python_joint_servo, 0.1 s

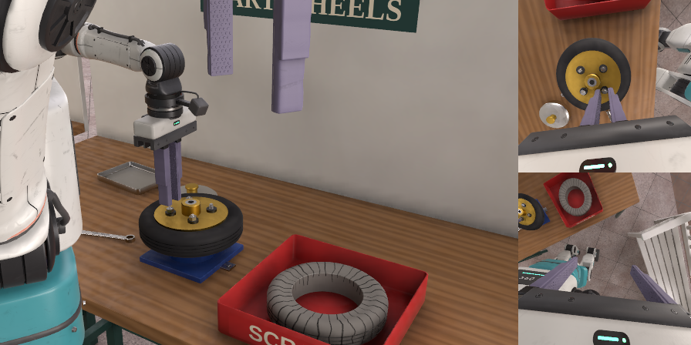R joints -2 138 47 93 148 -115 40, 280 -277 492, 0 0 -100, 0 -100 0, 128. L joints 108 61 -105 126 98 -86 8, 361 244 137, 0 0 -100, -83 -57 0, 18. Torso joints 362. Base. Camera 53 -747 620, 41 82 -39, 90 -44 1
right.servo_j([-0.030, 2.408, 0.824, 1.623, 2.585, -2.015, 0.699])
right.gripper.move(0.128)
left.servo_j([1.889, 1.069, -1.828, 2.205, 1.704, -1.500, 0.142])
left.gripper.move(0.018)
torso.move(0.362)
base.move(0.000, 0.000, 0.000)

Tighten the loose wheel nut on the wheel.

right.servo_j([-0.031, 2.408, 0.824, 1.625, 2.584, -2.014, 0.699])
left.servo_j([1.909, 1.068, -1.852, 2.207, 1.708, -1.491, 0.647])
